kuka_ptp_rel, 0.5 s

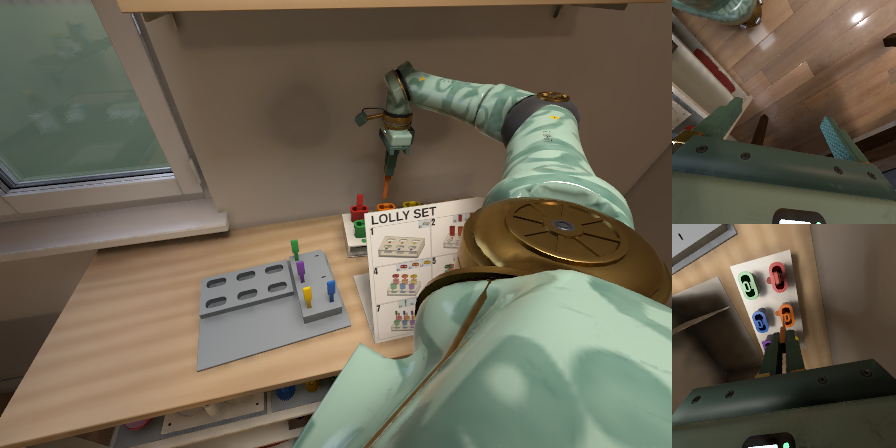R joints 88 89 -85 73 -122 106 -93, 355 -661 1032, 0 1 -100, 68 -74 -1, 7. L joints 10 71 -38 105 83 -78 51, 323 430 799, 0 0 -100, 0 100 0, 110. Torso joints 373. Base. Head -54 43. Camera 102 -68 1416, 43 -60 -68, -81 -58 0

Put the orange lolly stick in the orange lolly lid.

R: PTP_REL {A1 -1.64, A2 -0.25, A3 -0.95, A4 -2.28, A5 2.49, A6 -3.32, A7 -0.54}
R: GRIP(0.0)
L: PTP_REL {A1 -0.01, A2 0.01, A3 -0.01, A4 0.06, A5 -0.03, A6 -0.02, A7 0.07}
